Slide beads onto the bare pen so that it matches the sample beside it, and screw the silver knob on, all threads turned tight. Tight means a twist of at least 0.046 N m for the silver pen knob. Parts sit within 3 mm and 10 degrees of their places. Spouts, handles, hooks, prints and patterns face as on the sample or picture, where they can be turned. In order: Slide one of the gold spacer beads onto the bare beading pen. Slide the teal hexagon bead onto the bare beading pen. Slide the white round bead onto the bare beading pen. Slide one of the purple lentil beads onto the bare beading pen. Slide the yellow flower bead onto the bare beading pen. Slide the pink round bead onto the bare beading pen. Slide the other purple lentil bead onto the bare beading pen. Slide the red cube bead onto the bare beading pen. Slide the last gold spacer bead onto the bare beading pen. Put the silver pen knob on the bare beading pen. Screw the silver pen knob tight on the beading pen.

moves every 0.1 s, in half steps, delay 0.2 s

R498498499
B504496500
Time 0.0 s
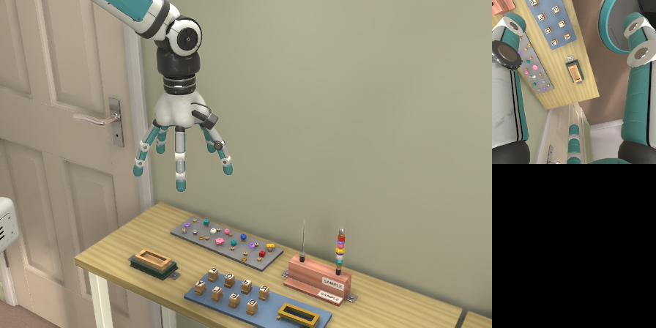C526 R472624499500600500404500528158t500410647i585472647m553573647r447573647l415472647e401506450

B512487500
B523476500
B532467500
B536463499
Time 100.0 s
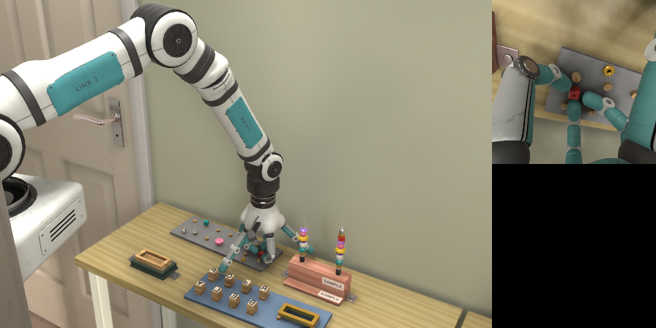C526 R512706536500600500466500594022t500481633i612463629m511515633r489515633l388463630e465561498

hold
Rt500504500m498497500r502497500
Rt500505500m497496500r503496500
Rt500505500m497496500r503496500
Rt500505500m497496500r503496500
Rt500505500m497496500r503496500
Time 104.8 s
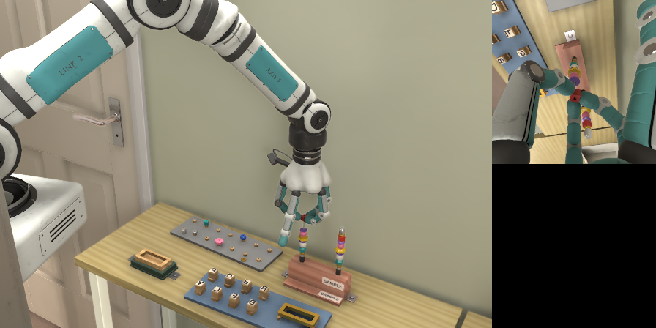C526 R534668517500600500598500480011t500487633i598468640m508512633r492511632l400468640e465540480

R498518499
R498514499
R498506499
hold
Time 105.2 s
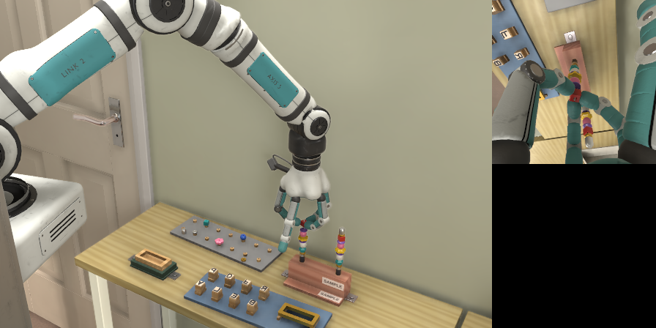C526 R534672517500600500598500480011t500487633i598468640m508512633r492511632l400468640e466542481

hold
Rt500502498m499498499r501499499l496499497
Rt500501500m500499500r501500500l499500499
Rt500499500m500501500r500501500l499500500
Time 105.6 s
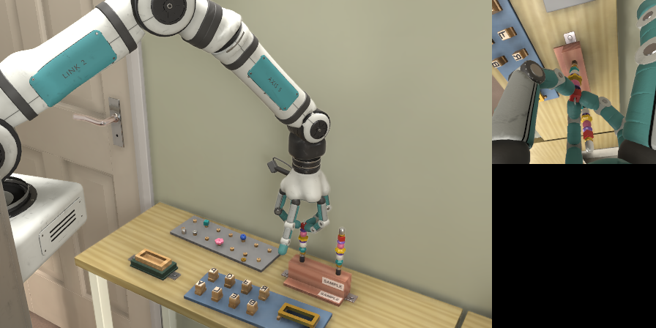C526 R534673517500600500598500480011t500487633i598468640m508512633r492511632l400468640e466543481

Rm500501500
Rt500499500m500501500r499501500l498499499
Rt500499500m501501500
Rt500497500m502503500r498503500
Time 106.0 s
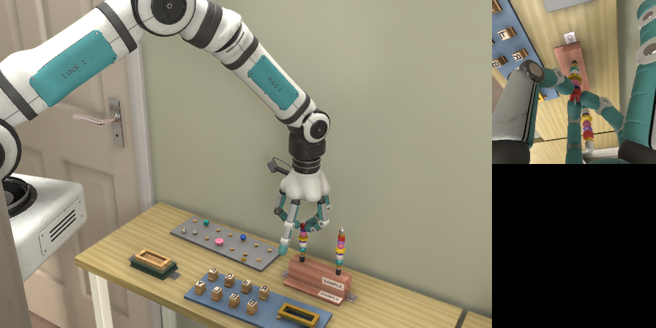C526 R534673517500600500598500480013t500486633i598468640m508513633r492512633l401468641e466543481

Rt500496500
Ri506498496l494498496
Ri510497493m501500500r499501500l494498496
R498494499i510497493l490497492
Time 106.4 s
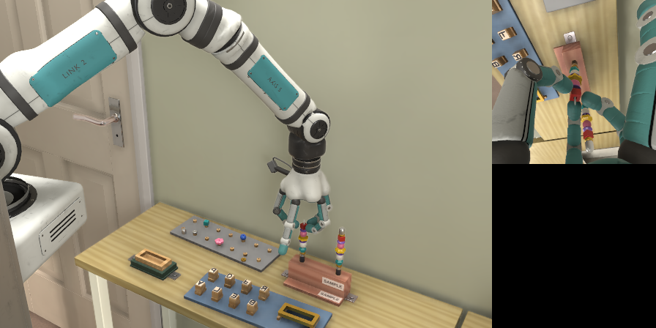C526 R534673517500600500598500480019t500483633i598468640m510515633r490515633l401468641e466543481

R498478499i509497493l491497493
R498462499500498500500i506498495
R494452498500486500500i505498496l494498494
R489450498500472500500l496499496
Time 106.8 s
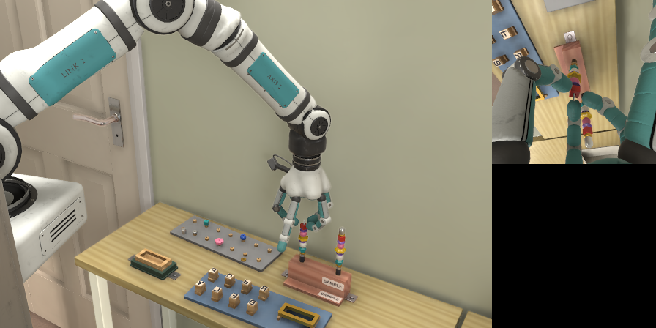C526 R534670517500600500598500481021t500482633i609465632m511515633r489515633l392465634e466542481

R484450499500456500500
R476454501500442500500
R466462501500428500500
R457472503500416500500
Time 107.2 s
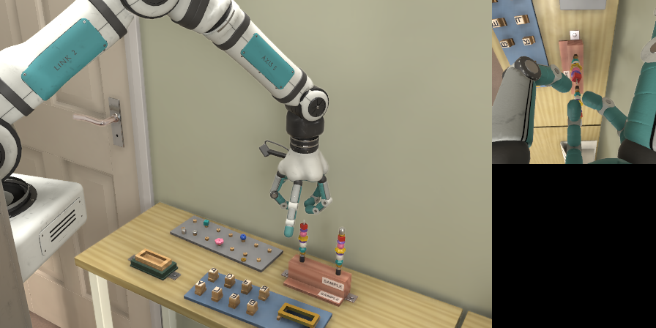C526 R532660517500600500600500506021t500482633i613463629m511515633r489515633l388464629e462535479

R451484506498406499500
R447494511498398499500
R445506514500394500500
R446518517499394502500
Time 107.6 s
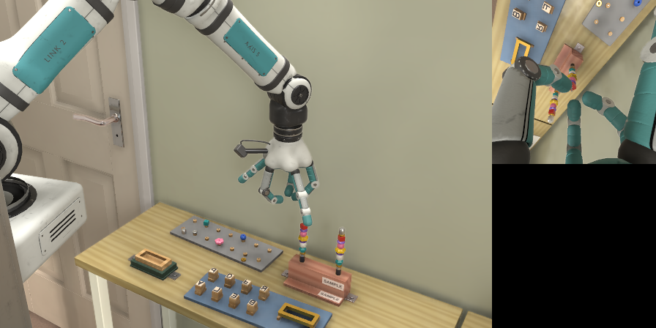C526 R523656518501600500575500566021t500482633i613463629m511515633r489515633l388464629e455528478

R451528520499398502500
R456538524500402500500
R461544522500404500500
R469546522500406500500
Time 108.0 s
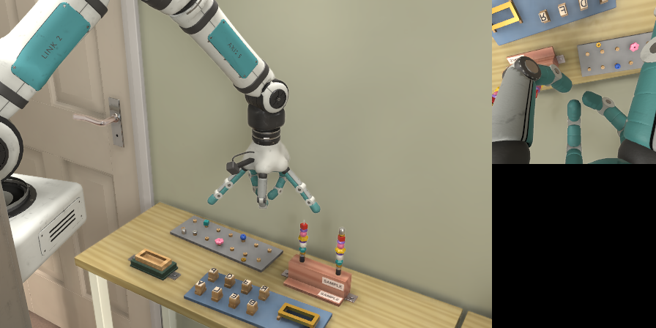C526 R512661523500600500507500600021t500482633i613463629m511515633r489515633l388464629e452526481

R474550521500404500500
R477552521500398500500
R479554517500394500500
R483556515500394500500
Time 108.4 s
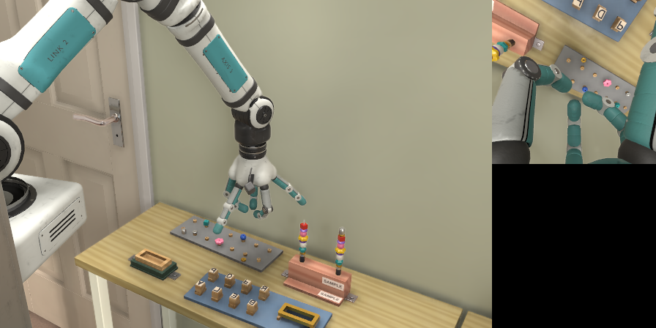C526 R505671528500600500439501579021t500482633i613463629m511515633r489515633l388464629e452530486

R487556513500398500500
R491554511500402500500
R493550507501412498500
R495546504501424498500
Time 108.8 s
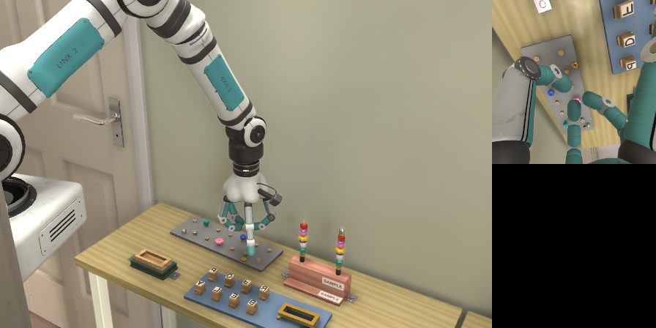C526 R502684531500600499401500514021t500482633i613463629m511515633r489515633l388464629e455538492

R496540502500436500500
R497534501500450500500
R497532501500470500500
R498528499500486500500
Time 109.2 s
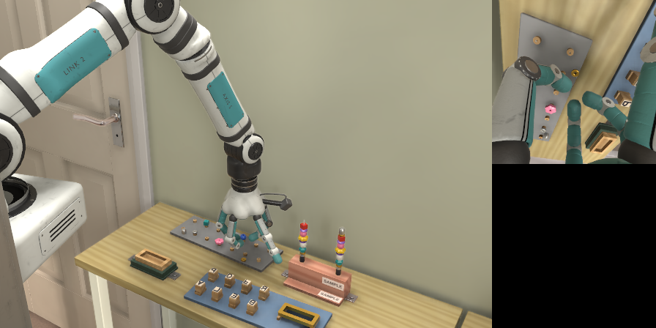C526 R501694533500600499408500460021t500482633i613463629m511515633r489515633l388464629e458545496

R498516499
R498504499
hold
hold
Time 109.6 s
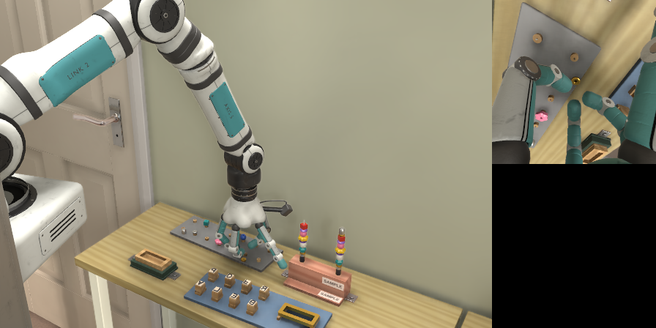C526 R501699533500600499413500451021t500482633i613463629m511515633r489515633l388464629e460550497

R498506496
R497514493503500499500
R497520493
R498522496
R498520499
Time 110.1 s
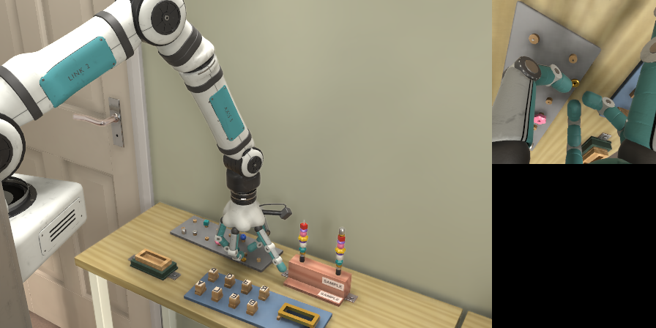C526 R501701532500600500413501451021t500482633i613463629m511515633r489515633l388464629e460551498

R498514499
R498510499
R498506499
hold
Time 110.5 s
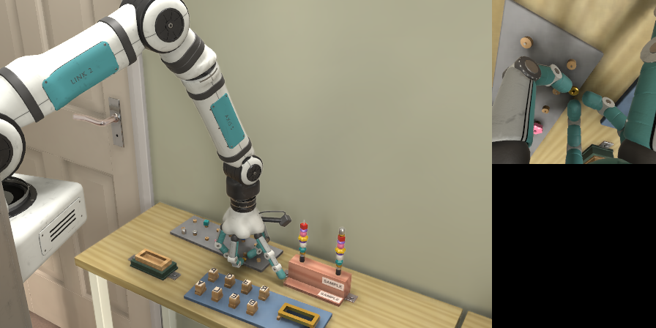C526 R501706532500600500413501451021t500482633i613463629m511515633r489515633l388464629e462554498

R498500499
Rt500499500
hold
Rt500502500m499498500r501498500
Rt500505500m497496500r503496500
Rm497496500
Rt500505500m497495499r503496500
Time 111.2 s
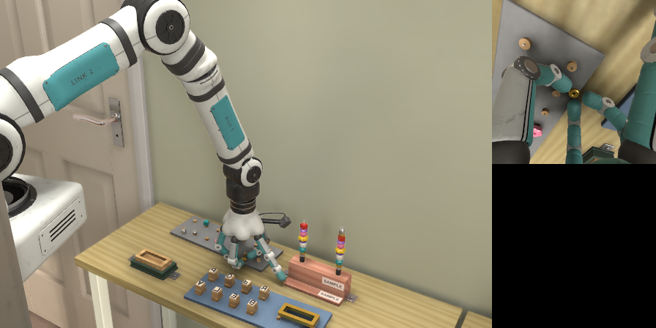C526 R501707532501600501413501451021t500482633i613463629m511515633r489515633l388464629e462555499

Rt500505500m496495499r503496500
Rt500505500r503496500
Rt500501500m499500500r500499500
Rt500502498i499501501m498498497r501498498l501500502
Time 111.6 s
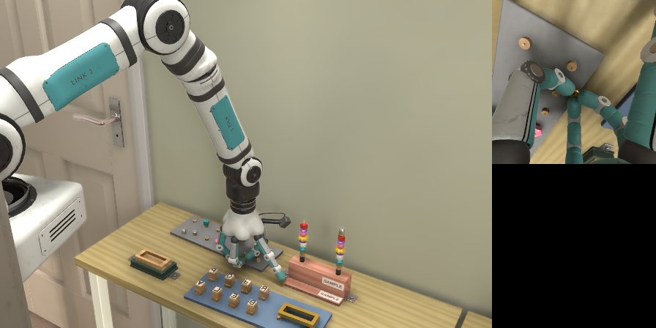C526 R501707532500600501413501451009t500488633i613463629m508510633r493511633l388464629e462555499

Rt500502497i496502504r501498497l504501504
Ri494502505m498497497l506502505
Ri494502505l506502506
Ri495501504l504501503
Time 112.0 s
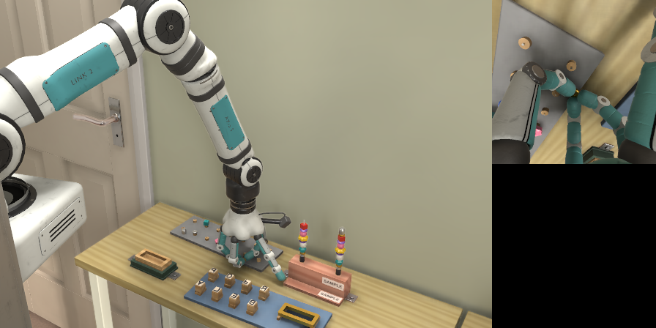C526 R501706532500600500413501451008t500489633i612464630m507510633r493510633l388464630e462555499

Ri494502504m498498499r502499499
R499498497i494502504l502501502
R499486497l505502503
R499468497500502500500i495502503
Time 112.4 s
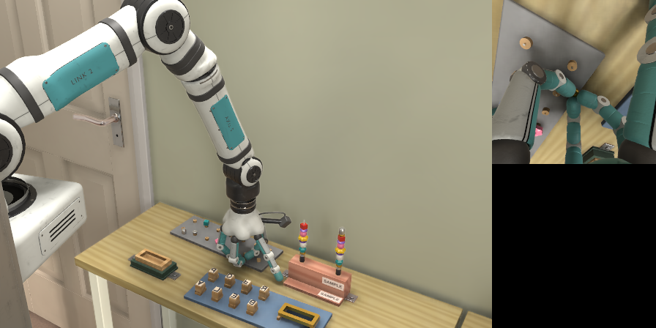C526 R501706532501600501413501451007t500489632i605466636m507509632r492510632l394465635e462555499

R502444497500512500500
R507424490499528502500i497501502l505501503
R517408478499556502500
R532398466500580500500
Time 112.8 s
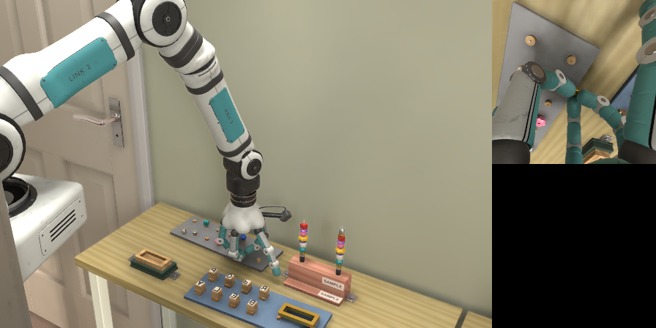C526 R501700532501600501411501455007t500489632i599468640m507509633r493510632l399467638e460550497

R547400457500592500500
R562408452499598502500
R579422456499602502500
R591434464499600502500
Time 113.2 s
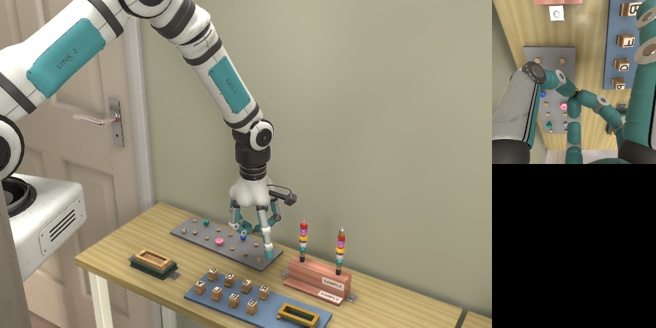C526 R508679525501600501400500507007t500489632i597469641m507509633r493510632l402468641e457536488

R590454476499592502500
R579472485498580499500
R558492492498552499500
R538502496500524500500
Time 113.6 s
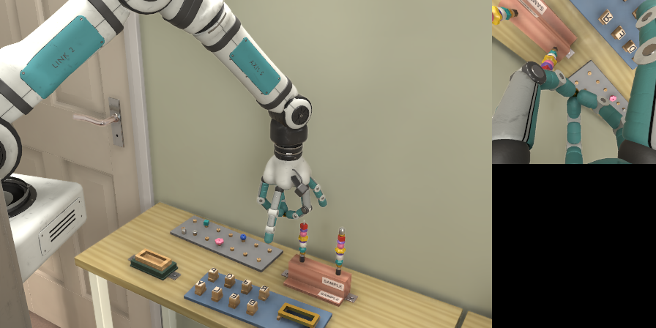C526 R526665518499600500431499572007t500489632i597469641m507509633r493510632l403468641e461535480

R517506497500508500500
hold
hold
R497496501501500498500
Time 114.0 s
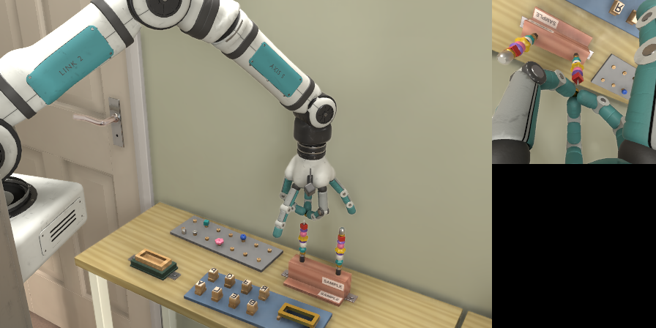C526 R536665517499600500451500587007t500489632i597469641m507509633r493510632l403468641e465540480

hold
hold
R492504497
R487510498501500498500
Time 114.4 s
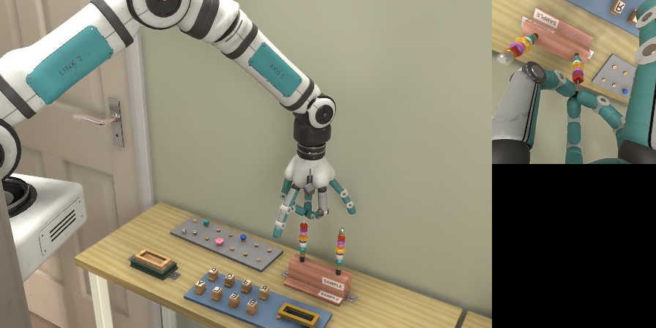C526 R536665517500600500451500587007t500489632i597469641m507509633r493510632l403468641e465540480

R489510498
R496508499
R498508499
R498508499
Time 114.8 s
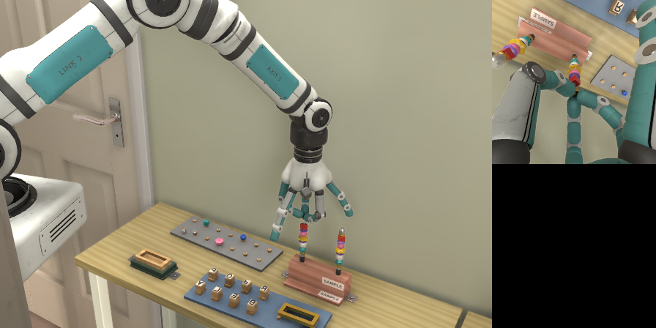C526 R534667517500600500451500587007t500489632i597469641m507509633r493510632l403468641e465539480

R497508498
R497508498
R498504499
R498500499
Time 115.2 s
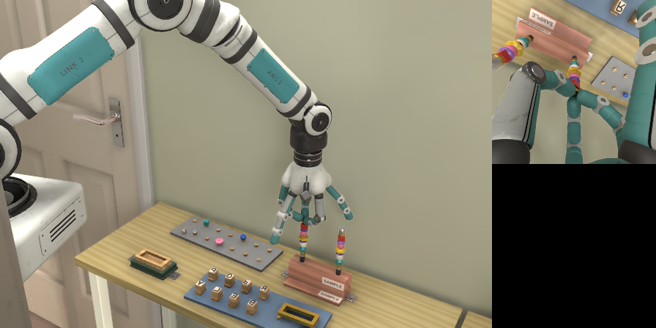C526 R534669517500600500451500587007t500489632i597469641m507509633r493510632l403468641e465541480

hold
hold
Rt500501500m499499499r501499499
Rt500500499m500499500r500499500
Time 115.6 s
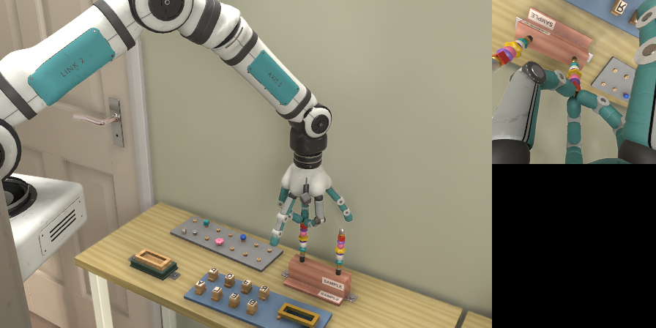C526 R534670517500600500451500587007t500489632i597469641m507509633r493510632l403468641e466541480

Rt500499500m500501500r500501500
Rm501501500r499501500
Rt500498500m501502500r499502500
Rt500495500i507498495m503504500r497504500l493498496
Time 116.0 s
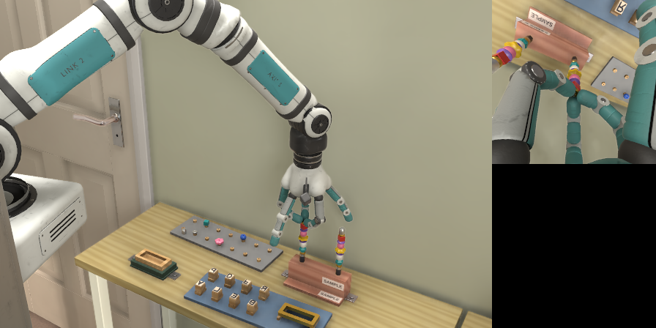C526 R534670517500600500451500587008t500489632i597469641m507509633r492510632l403468641e466541480

Rt500494500i510496493m503505500r497504500l490497493
Rt500495501i512496491l488496491
Rl491497493
Ri506498495l494498495
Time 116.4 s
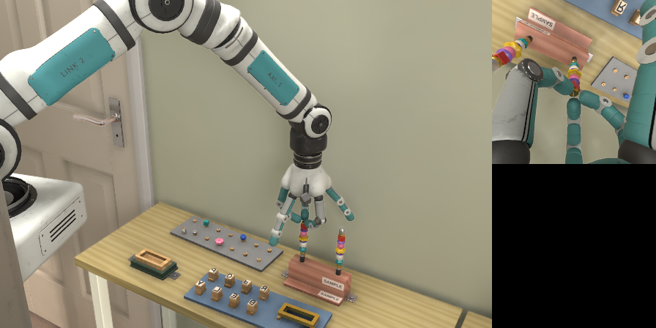C526 R534670517500600500451500587016t500484632i602467638m510512633r490513632l397466638e466541480

R493490500l497499497
R486478503500498500500i503499498
R466474511500488500500l498499498
R436484525500474500500l497499497
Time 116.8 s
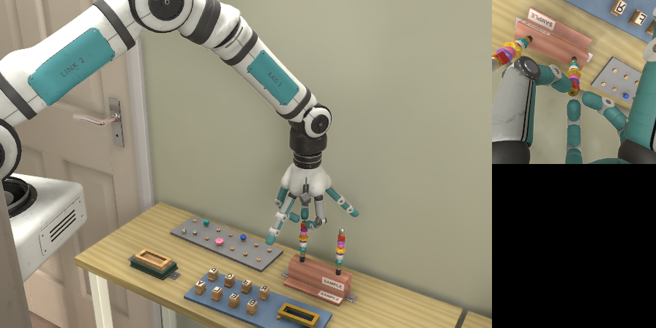C526 R534670517500600500451500587020t500482633i611464630m511515633r489515632l389464631e465541480

R408498538498460499500
R391508546498446499500i501500499
R384514553500438500500
R384520556500436500500l497499497
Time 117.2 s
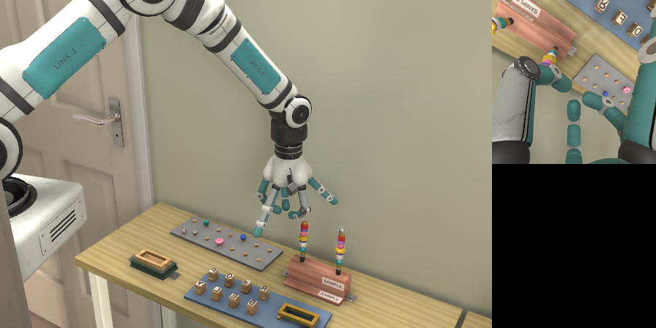C526 R522667522501600500436500577021t500482633i612464630m511515633r489515632l389464631e459534483

R387526559499436502500
R391530564501438503500i502499498
R396536568501438503500
R401540571500436500500
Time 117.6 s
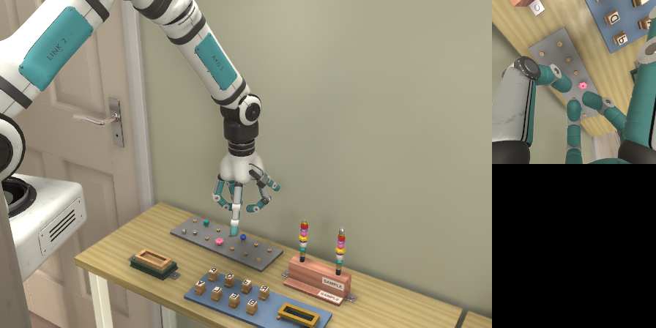C526 R497672535501600499408501539021t500482633i611464631m511515633r489515632l389464631e449530491

R405548572500436500500i501500499
R412558572502438501500l498500498
R427564564502444501500
R444568549502454501500
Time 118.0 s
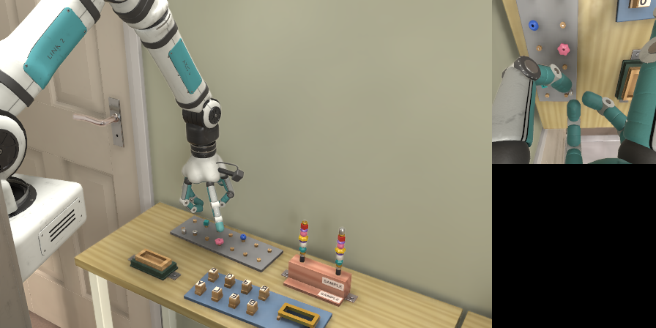C526 R475681550501600499400501492021t500482633i613463629m511515633r489515632l388463630e441535503

R463562531502470501500
R483548515502484501500i502499498
R494530506l497499497
hold
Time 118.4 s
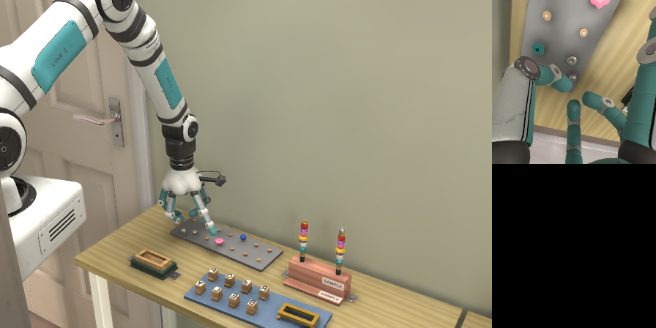C526 R462695562500600499409500459021t500482633i611464631m511515633r489515632l389464631e436546514

R501500498i500500499
hold
Rl498499498
Ri503499497
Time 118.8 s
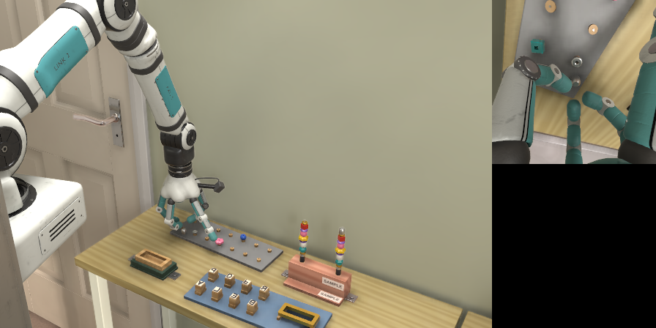C526 R462699563500600500410500456021t500482633i613463629m511515633r489515632l388464630e437550516

Ri504499496
R504498498i504499496l500500499
Ri504499496
hold
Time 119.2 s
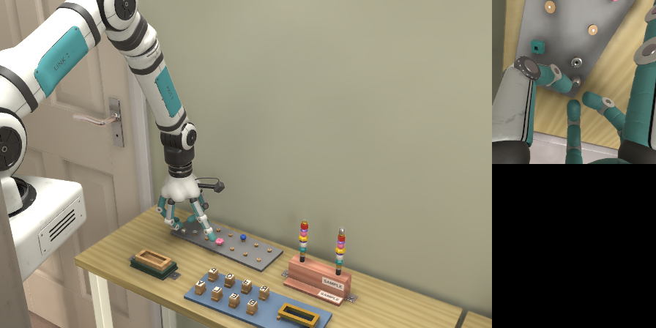C526 R462699563500600500410500456021t500482633i610464632m511515633r489515632l387463629e437550516

Ri504499496l497499497
Rl496499496
R499500497i504499496l496499496
R498510496
R497520493500498500500l498499498
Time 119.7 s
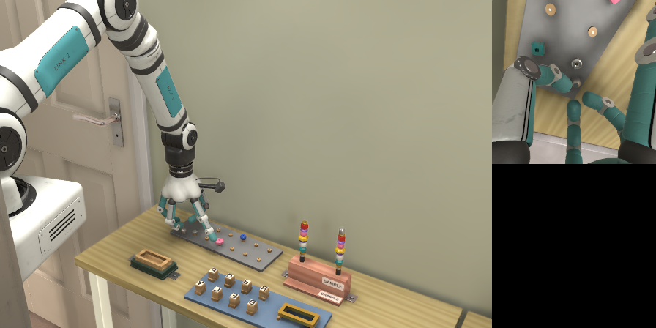C526 R462699563500600500410500456021t500482633i611464631m511515633r489515632l390464631e437550515

R498522496
R499522497
R499516497l497499497
R499510497
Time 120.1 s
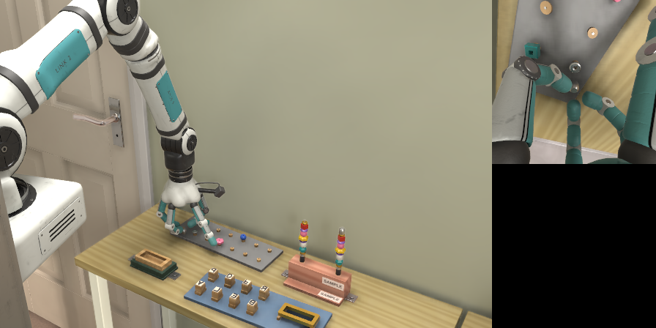C526 R462703562500600500410500456021t500482633i611464631m511515633r489515632l390464632e437552517

R501504498
Rl497499497
hold
hold
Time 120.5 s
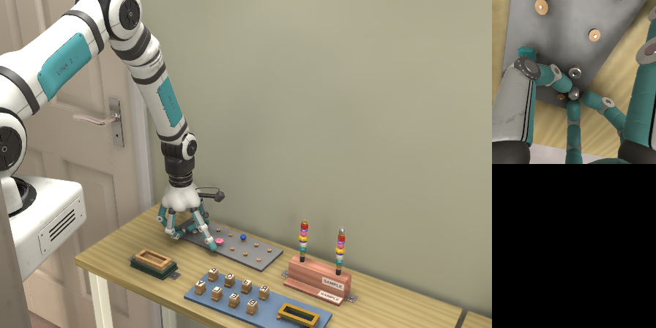C526 R462706562500600500410500456021t500482633i611464631m511515633r489515632l389464631e438555517

Rt500504500i501499498m498497500r502498501l498500498
Rt500505500m497496500r503496501
Rt500505500m497496500r503496500
Rt500505500m497496500r503495500l498499498
Rt500505500m497496500r503495500
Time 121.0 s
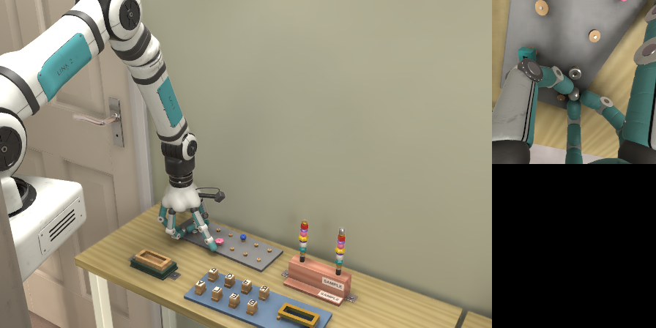C526 R462706562500600500410500456014t500486633i609464632m509512633r491513633l389464631e438555517

Rt500501499m499499499r501499499
Rt500502497i502499498m498498497r502498497l500500499
Rt500503496i499500500r502498496l503501503
Ri498501502l504501504
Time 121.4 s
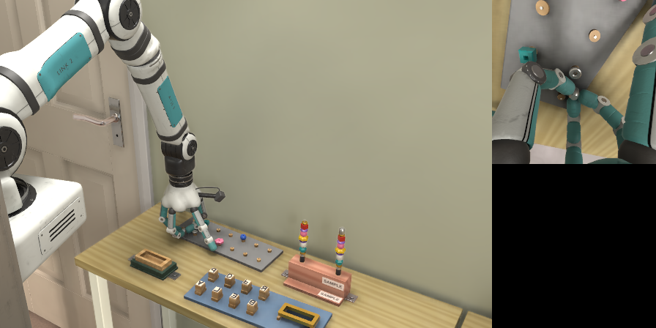C526 R462706562500600500410500456010t500487634i609465633m508511634r492511634l389464631e438554517

Ri498501502l503501503
Rt500502499m499498499l503501502
hold
Ri499500501r502498499l501500501
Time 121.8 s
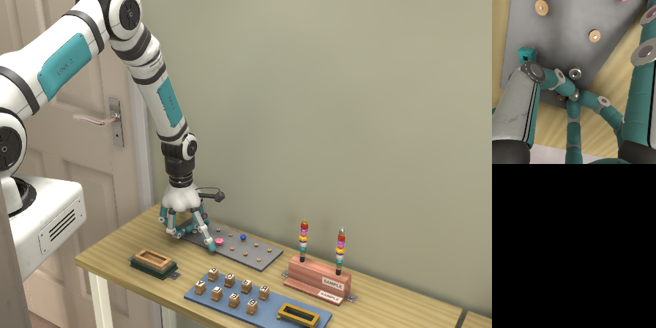C526 R462706562500600500410500456010t500488632i605466636m507511632r492510632l394465635e438555517

R501492498l504501503
R501480498
R501462496500504500500t500503498l502501501
R505444489500512500500l501500500
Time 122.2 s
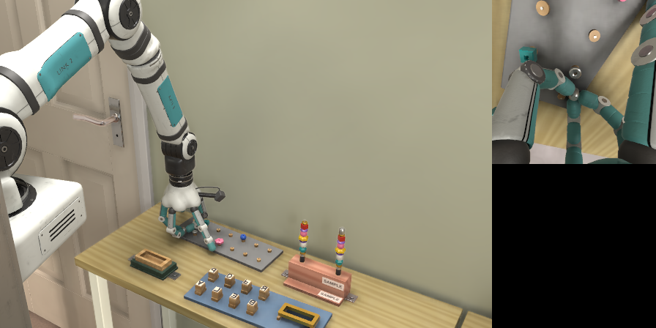C526 R462705562500600500410500456010t500488633i604466637m508510633r492510633l396466637e438554517

R516430475500528500500l501500501
R530422455500548500500l504501502
R542424439500568500500
R552432429500584500500r502498498l500501500
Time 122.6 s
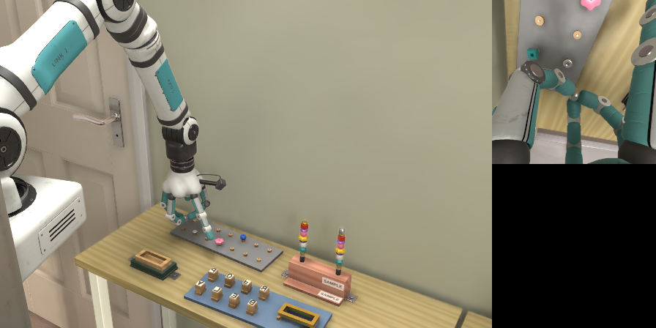C526 R464692558500600500405500470010t500488633i604466637m508510633r492511633l398467638e437545513

R559442424499594502500l501501500
R568448422499600502500
R576454425500600500500
R581458428500596500500
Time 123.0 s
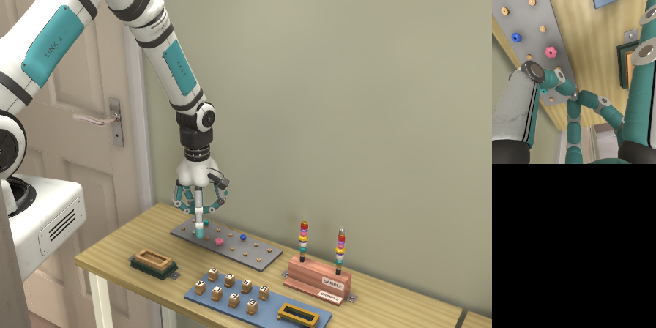C526 R476678543500600500406500534010t500488633i604466637m508510633r492511633l401468640e440532500

R585462436500594500500
R589466441498594499500
R596470448498598499500
R600474453500602500500
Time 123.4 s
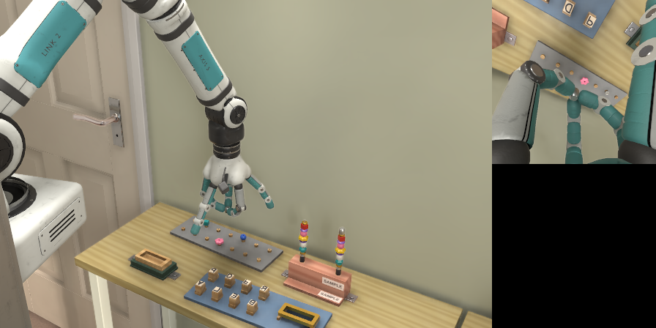C526 R494670529500600501452499588010t500488633i604466637m508510633r492511633l403469640e446527488

R603478460500600500500
R603482467500594500500
R595488476500582500500
R581494482500566500500
